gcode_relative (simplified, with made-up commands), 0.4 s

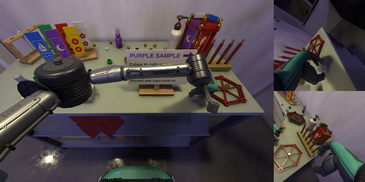R 539 -526 1050, -1 0 -100, 87 49 0, 38, tips 15 20 124, 23 73 125, 6 73 125, -10 40 66, -21 39 60. L 455 -259 830, 28 5 -96, -17 98 0, 30, tips 15 -24 124, 24 -70 125, 6 -69 125, -10 -40 66, -21 -39 60. Base. Head 0 40. Camera 171 0 1219, 61 0 -79, 0 -100 0

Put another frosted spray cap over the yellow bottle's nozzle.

T1 G91 G1 X0.0 Y0.0 Z0.0 A0.0 B0.0 C0.0 S38.2
T2 G91 G1 X0.0 Y0.0 Z0.0 A0.0 B0.0 C0.0 S17.4
T2 M100 (thumb) 0.1 -2.6 0.0
T2 M100 (index) 0.0 4.9 0.0
T2 M100 (middle) 0.0 3.8 0.0
